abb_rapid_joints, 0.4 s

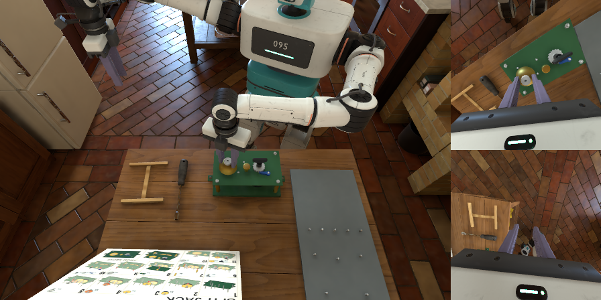R joints 132 62 -112 81 -74 108 -101, 450 -441 279, 0 0 -100, -88 -48 0, 40. L joints 98 8 -91 75 -82 92 -108, 490 -6 134, 0 0 -100, -8 100 0, 34. Torso joints 373. Base. Camera 844 210 812, -47 -30 -83, -49 87 -3
T_ROB_R: MoveAbsJ [131.9,62.4,-112.1,80.8,-73.9,108.3,-101.1], vmax, fine, tool0;
T_ROB_R: g_MoveTo 39.9;
T_ROB_L: MoveAbsJ [98.0,7.5,-91.3,74.8,-82.3,92.1,-108.0], vmax, fine, tool0;
T_ROB_L: g_MoveTo 33.6;
Set_torso [372.8];
Set_base [0.0,0.0,0.0];

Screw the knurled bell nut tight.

T_ROB_R: MoveAbsJ [132.0,62.4,-112.1,80.8,-73.9,108.3,-101.1], vmax, fine, tool0;
T_ROB_L: MoveAbsJ [100.1,7.7,-94.3,75.4,-79.8,89.7,-58.7], vmax, fine, tool0;
